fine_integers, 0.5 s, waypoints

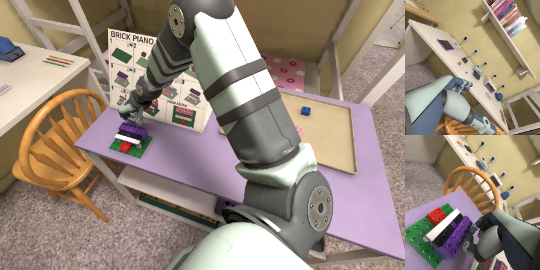R 578 -211 75, 1 0 -100, 91 41 1, 0, tips 14 31 90, 16 45 91, 6 37 57, -9 34 51. L 502 260 257, 78 -62 9, -61 -73 31, 81, tips 13 10 103, 18 -89 104, 3 -89 105, -11 -90 102. Base. Head -47 53. Camera 105 -54 589, 40 -44 -80, -74 -68 0
57751,-21126,7458,17010,26249,94,0,1415,3146,9021,1613,4466,9118,566,3651,5709,-882,3424,5097,50151,26048,25653,17247,-3058,16799,8060,1260,1027,10332,1775,-8898,10428,333,-8947,10526,-1057,-9014,10208,0,0,0,-8274,9277

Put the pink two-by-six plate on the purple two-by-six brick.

51047,-27002,10814,16346,24203,1531,2480,1325,1389,8999,1351,6537,9186,565,3653,6246,-883,3399,5484,50053,26059,25688,17236,-3068,16815,8060,1259,1026,10332,1776,-8897,10428,333,-8946,10526,-1057,-9014,10208,6,4,5,-8247,9277
